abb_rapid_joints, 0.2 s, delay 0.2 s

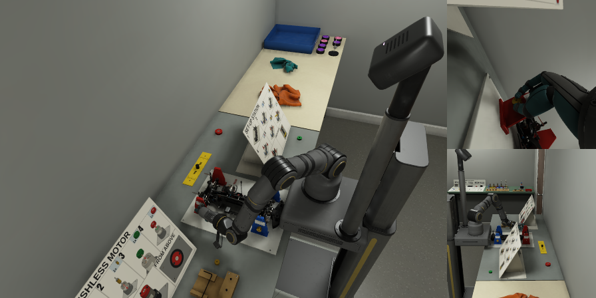R joints -58 61 -9 99 82 -71 -41, 499 224 47, 58 -47 -66, 75 0 66, 2, tips 8 28 103, 17 49 104, 6 37 54. Torso joints 584. Base. Camera 74 822 1066, 32 -66 -68, -92 -39 -6
MoveAbsJ [-58.3,60.6,-8.8,98.8,82.2,-70.7,-40.6], vmax, fine, tool0;
g_MoveTo 1.8;
Set_thumb [8.5,28.4,103.0];
Set_index [16.9,48.6,104.4];
Set_middle [5.7,36.9,54.1];
Set_torso [583.8];
Set_base [0.0,0.0,0.0];

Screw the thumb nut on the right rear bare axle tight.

MoveAbsJ [-48.3,50.4,-2.9,98.2,92.5,-55.1,-67.1], vmax, fine, tool0;
g_MoveTo 4.0;
Set_thumb [10.6,26.9,102.4];
Set_index [23.3,50.3,104.2];
Set_middle [5.7,36.9,55.8];
Set_base [-0.1,-0.1,0.0];
